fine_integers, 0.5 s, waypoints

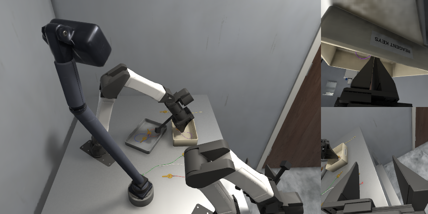R 288 -342 134, 85 43 -30, 36 -90 -24, 75. L 383 32 29, 39 -33 -86, 64 76 0, 3. Camera -351 -318 810, 66 43 -61, 55 -83 1
28848,-34166,13372,-22342,-2295,-15360,7500,38281,3247,2914,8989,24641,-2524,321

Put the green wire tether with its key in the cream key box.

28844,-34197,13382,-22350,-2286,-15371,7500,38282,3247,2914,8918,24778,-2428,1921
